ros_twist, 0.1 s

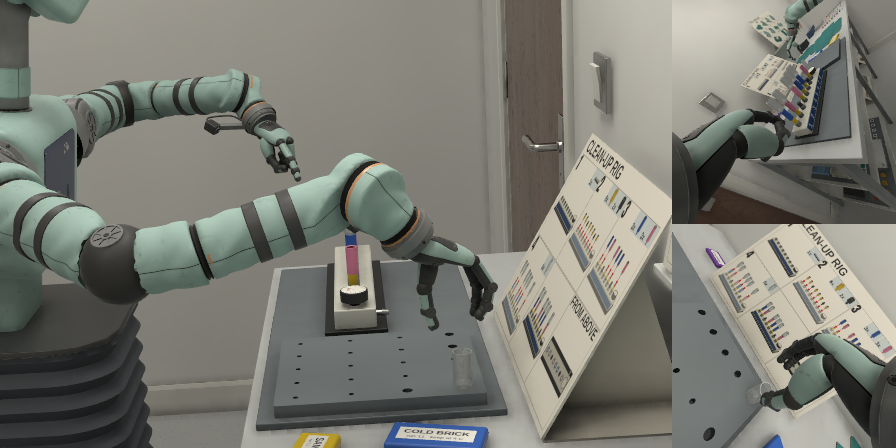R 660 -389 115, 6 3 -100, 95 31 7, 44, tips 13 11 105, 20 67 106, 6 67 105. L 429 287 145, 17 -20 -97, -62 74 -26, 0, tips 28 -65 80, 24 -92 102, 5 -34 53. Base. Camera 549 -1659 576, -2 97 -26, 100 0 -7

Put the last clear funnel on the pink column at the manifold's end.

right_twist: {linear: {x: 0.008, y: -0.031, z: -0.049}, angular: {x: 0.00, y: 0.00, z: 0.00}}
right_gripper: {position: 0.044}
right_thumb: {thumb_x: 0.000, thumb_y: 0.000, thumb_z: 0.000}
right_index: {index_x: 0.000, index_y: 0.000, index_z: 0.000}
right_middle: {middle_x: 0.000, middle_y: 0.000, middle_z: 0.000}
left_twist: {linear: {x: 0.000, y: 0.000, z: 0.000}, angular: {x: 0.00, y: 0.00, z: 0.00}}
left_gripper: {position: 0.000}
left_thumb: {thumb_x: 0.000, thumb_y: 0.000, thumb_z: 0.000}
left_index: {index_x: 0.000, index_y: 0.000, index_z: 0.000}
left_middle: {middle_x: 0.000, middle_y: 0.000, middle_z: 0.000}
cmd_vel: {linear: {x: 0.000, y: 0.000}, angular: {z: 0.00}}
